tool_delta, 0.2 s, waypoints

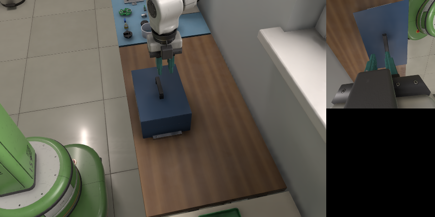R -7 634 661, 0 100 0, -98 0 -19, 25. Base. Camera 832, -2 78 62, 100 2 0

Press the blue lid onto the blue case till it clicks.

R500491489
